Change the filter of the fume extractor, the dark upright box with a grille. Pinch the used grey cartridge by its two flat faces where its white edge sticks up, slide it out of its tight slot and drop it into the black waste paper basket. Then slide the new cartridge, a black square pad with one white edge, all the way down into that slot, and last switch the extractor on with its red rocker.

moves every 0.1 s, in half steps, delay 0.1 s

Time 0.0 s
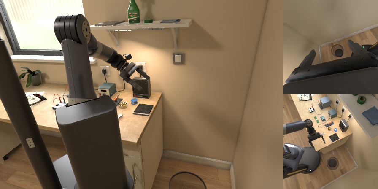C526 R499593475574564478465509407110e442515415

hold
R500494500
R500480500e500482500
R500464500e500464500
R500454500e499456499
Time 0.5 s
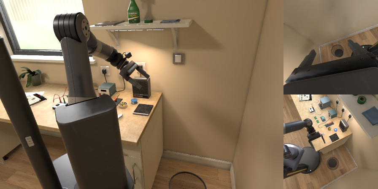C526 R499588475574563478465509407110e442511415

R501452499e500458497
R501454499e500458497
R500458500e500458500
R500466500e501460504
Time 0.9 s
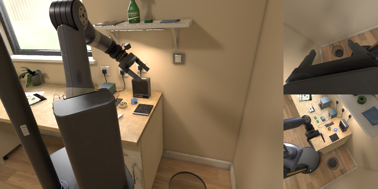C526 R499579474574564478465509407110e442504414

R500482500e502472507
hold
hold
hold
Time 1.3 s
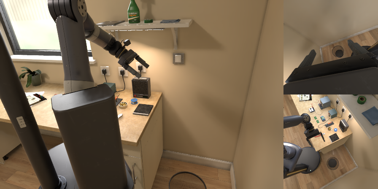C526 R499576475574563478465509407110e442498415

hold
R494520547509496508460
R485542594517494517460
R484550612517492519460
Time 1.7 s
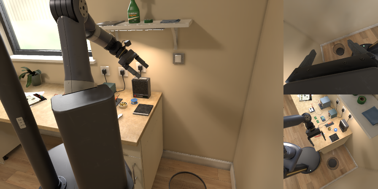C526 R498579481572567482466512407104e442499418

R484548612519492521460
R482550613520490519460
R481548612520490519460
R481548612519492521460
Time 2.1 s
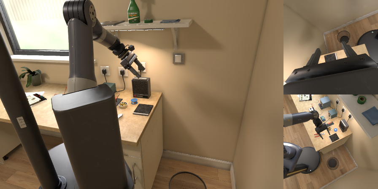C526 R494591509560580498470521407064e446505437

R481548612522492521464
R481548612522490521500
R481546612522490521500
R482546611520492519500
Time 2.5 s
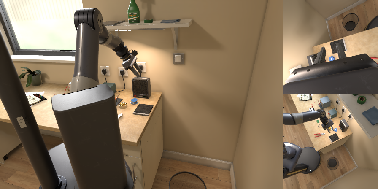C526 R490600531549586512471529409032e448512448

R482546613520492519500
R481544612522490521500
R481544612522490521500
R481544612522490521500
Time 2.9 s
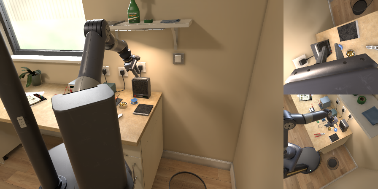C526 R486610555535590527472537412028e451523461

R481544612520492519500
R481542612520492519500
R481540604520492519500
R487524562513494512500
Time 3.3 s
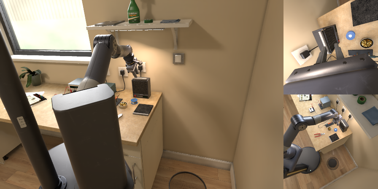C526 R482621582518589543471546416028e455546477

R495506520
hold
R500498497
R501502501
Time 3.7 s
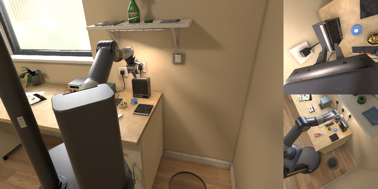C526 R481622585516588545471547417028e456548479

R513516512
R523532522501498501500
R526538525503496500500
R522534524
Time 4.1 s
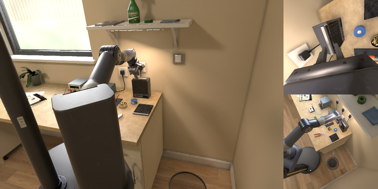C526 R484627589515588545472548417028e458555481

R513526518
R507522513
R503510506
hold
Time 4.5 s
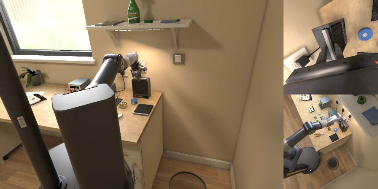C526 R487633593515588546472548417028e460567485

hold
R500498497500498500496
hold
R501498499500500500496
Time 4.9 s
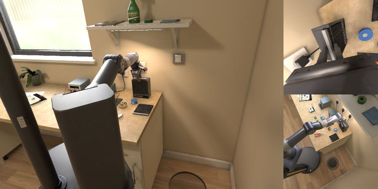C526 R487633592514588546473548416024e460567485

hold
R499498499500500500496
hold
R499500499500500500496
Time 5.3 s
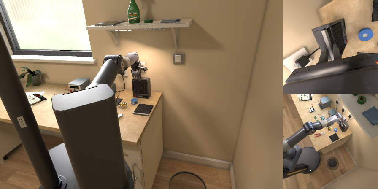C526 R487633593515588545473548416018e460568485

hold
R500496497500500500496
R500480497
R500462497
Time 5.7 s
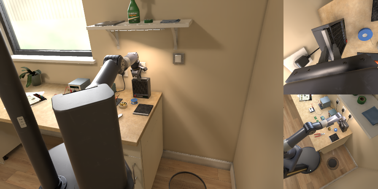C526 R487632592514588545473547416017e460568485

R500444497
R499436496503500500506
R499432496
R497434492
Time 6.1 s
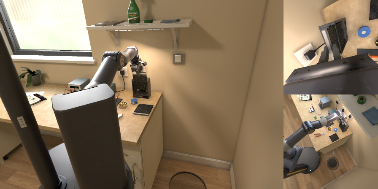C526 R487621592514588545473547416017e460563483

R497438486497500500506
R494446480493500502500
R491458475493500502506
R489466468493500502506
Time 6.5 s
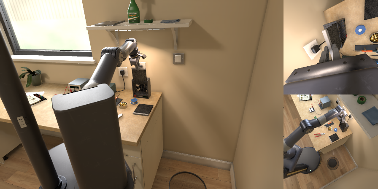C526 R486609589514590542472545415015e459557482

R489472462492500503506
R489476462492500503506
R489470462496500501506
R488464463500500500506
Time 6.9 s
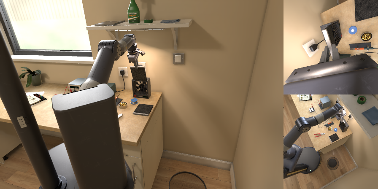C526 R484603581512592537471539413012e458548478

R492474476503500500506
R497492492
hold
hold
